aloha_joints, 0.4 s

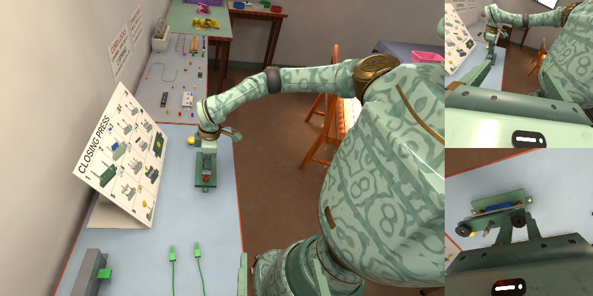R joints 61 43 -66 98 103 -113 86, 472 -240 120, 0 0 -100, 0 100 0, 27. L joints 18 37 0 114 154 -107 162, 358 171 315, -14 -97 -18, -99 12 10, 110. Torso joints 378. Base. Camera 503 326 738, -10 -71 -70, -99 4 10
[0.309, 0.637, 0.007, 1.996, 2.688, -1.874, 2.835, 1.00, 1.060, 0.758, -1.147, 1.703, 1.796, -1.971, 1.494, 0.25, 0.378, 0.000, 0.000, 0.000]

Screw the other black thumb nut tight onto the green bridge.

[0.310, 0.638, 0.006, 1.994, 2.689, -1.875, 2.835, 1.00, 1.096, 0.771, -1.197, 1.704, 1.795, -1.921, 2.396, 0.22, 0.377, 0.000, 0.000, 0.000]
